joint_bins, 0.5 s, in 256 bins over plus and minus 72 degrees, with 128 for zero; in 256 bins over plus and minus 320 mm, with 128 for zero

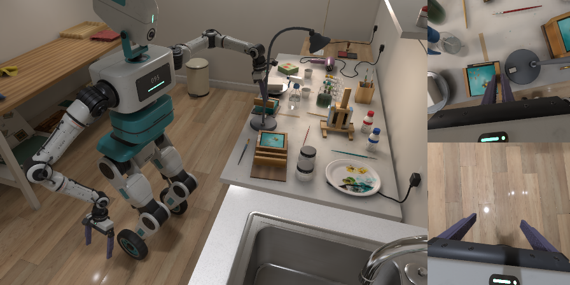R joints -27 54 -52 94 -4 -55 -20, 48 -427 430, 0 -34 -94, -100 0 0, 128. L joints 79 92 -79 103 -95 76 20, 421 522 855, 24 4 -97, 15 -99 0, 12. Torso joints 282. Base. Camera 963 -838 1651, -43 67 -60, 85 53 -2

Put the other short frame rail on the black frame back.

128 128 128 128 128 128 128 255 123 128 124 128 126 120 128 0 128 128 128 128
